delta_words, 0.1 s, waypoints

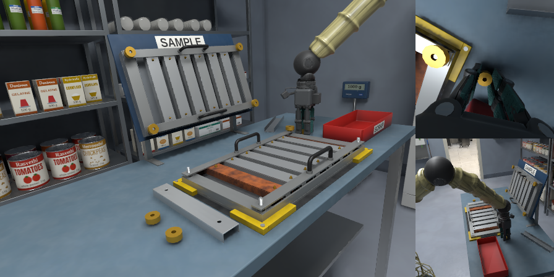R 335 267 922, -1 100 0, 60 0 80, 25. Base. Camera 295, -2 29 96, 100 8 0

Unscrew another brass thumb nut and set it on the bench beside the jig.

R down 4 near 1 tipaway 0 close 6 B500500500
